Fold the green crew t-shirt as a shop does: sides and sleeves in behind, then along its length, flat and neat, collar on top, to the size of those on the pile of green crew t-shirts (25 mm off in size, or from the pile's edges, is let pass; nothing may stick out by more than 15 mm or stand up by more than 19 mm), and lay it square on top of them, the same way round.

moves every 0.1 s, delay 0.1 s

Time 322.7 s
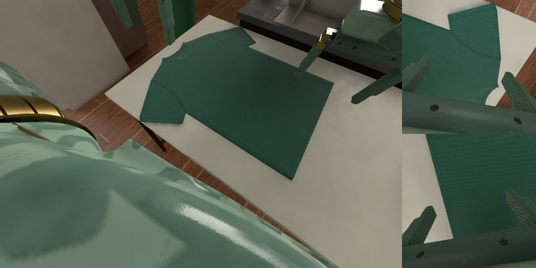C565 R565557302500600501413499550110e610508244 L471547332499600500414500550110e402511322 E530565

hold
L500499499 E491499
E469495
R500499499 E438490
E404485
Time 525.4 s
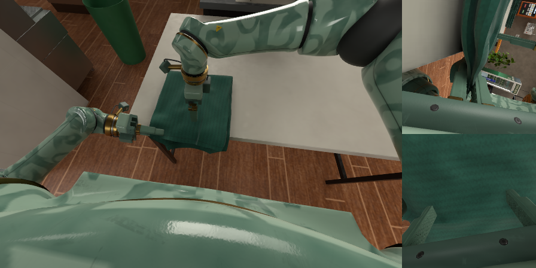C566 R494601322497600500506500600110e564527300 L468607296593537497537407495008e380584236 E508566

R502490498501496503500
R503491498502494504500
R504491498502492504500
R506491496503491505500
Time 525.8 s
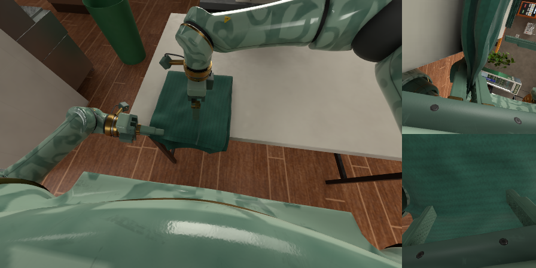C566 R495597321492600502499498600110e569525299 L468607296593537497537407495008e380584236 E508566

R508491495503490505500
R509491494503489506500
R510492492503489506500
R512492491503489506500
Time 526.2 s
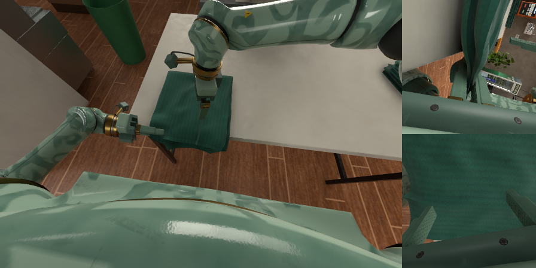C566 R499593319484599505484493599110e578524298 L468607296593537497537407495008e380584236 E508566

R513492490503488506500
R514493489504488506500
R515494488504488506500
R515494488503488507500
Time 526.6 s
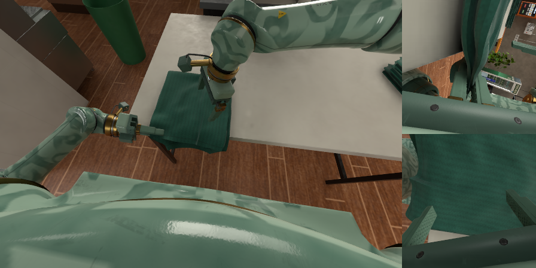C566 R504590315474596507469485594110e590524294 L468607296593537497537407495008e380584236 E508566

R515495488503487507500
R515496487504487507500
R514497487505487506500
R513499487505487506500
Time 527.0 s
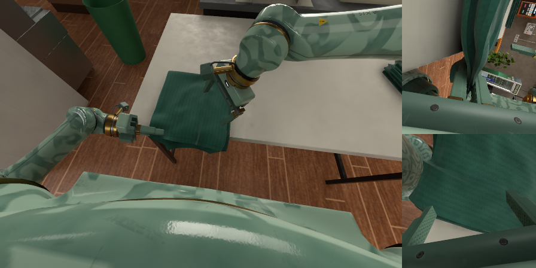C566 R511588310463593507454475585110e602527287 L468607296593537497537407495008e380584236 E508566

R512501486507486506500
R513502485510486507500
R514502483511486507500
R514503482511486506500
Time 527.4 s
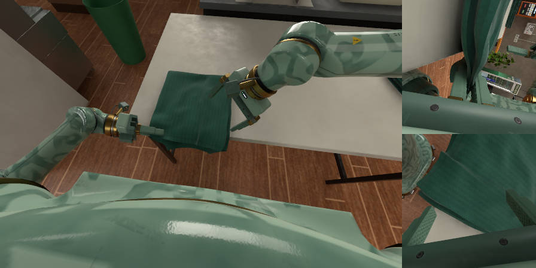C566 R517588304453588510441460570110e614530279 L468607296593537497537407495008e380584236 E508566

R513504481511486506500
R513505481511487506500
R513506481511487506500
R512507482510487506500
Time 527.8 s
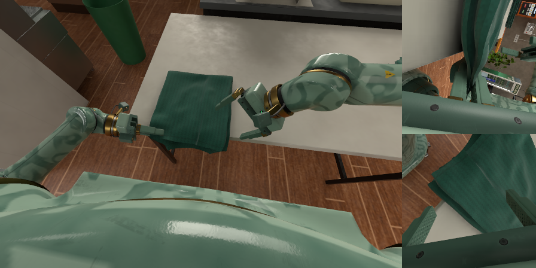C566 R522590297443581514433444549110e624535267 L468607296593537497537407495008e380584236 E508566

R510507484510487507500
R508507486510487506500
R506507488511487506500
R505507491510488506500
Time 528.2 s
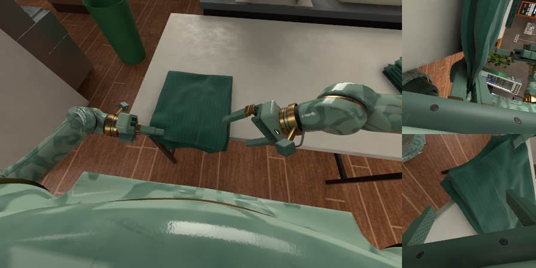C566 R526593290433573514431432526110e630539256 L468607296593537497537407495008e380584236 E508566

R503508494508490506500
R501508496507493505500
R499509497505497506500
R498509497503500506500
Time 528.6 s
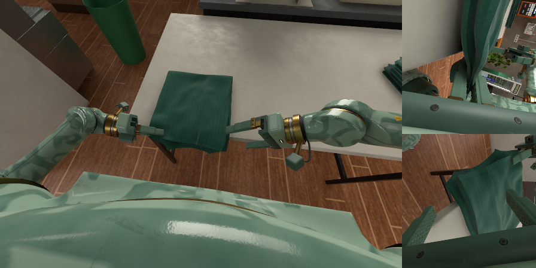C566 R527597288426565513435424509110e632542250 L468607296593537497537407495008e380584236 E508566

R497511498502501506500
R496512499501501506500
R496512499501502506500
R495512499502502505500
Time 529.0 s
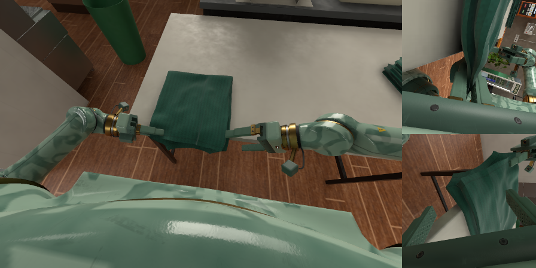C566 R526602287419557516444418508110e632546249 L468607296593537497537407495008e380584236 E508566

R495512499502501504500
R494511499501501504500
R494511499501501504500
R495510499502501504500
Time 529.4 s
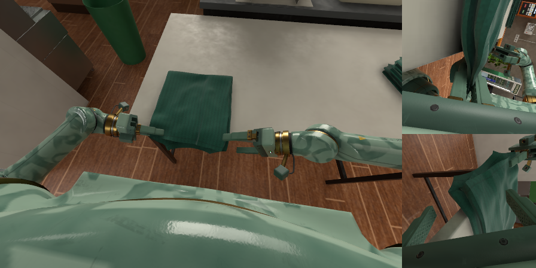C566 R524607287417552519448415507110e631551250 L468607296593537497537407495008e380584236 E508566

R495509499502501504500
R495508500501501503500
R497505500
R500501500500500501500
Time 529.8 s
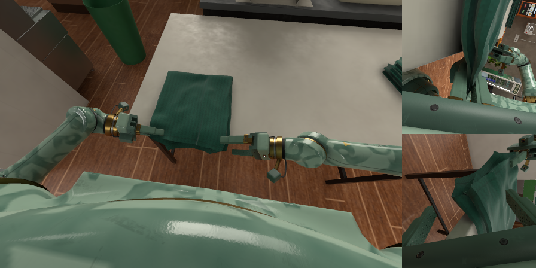C566 R521610287414547520453412506110e630555250 L468607296593537497537407495008e380584236 E508566

hold
R500500500
hold
hold
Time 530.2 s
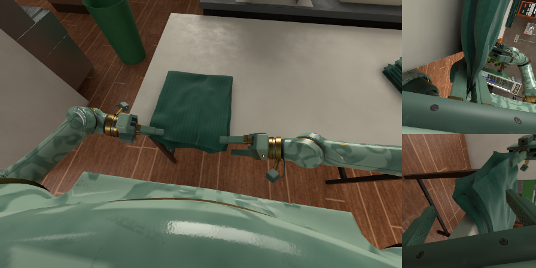C566 R521611287414547520453412506110e630554251 L468607296593537497537407495008e380584236 E508566

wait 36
R498501500501500500500
R497502501501501500500
R495503501502501500500
R494504501503501500500
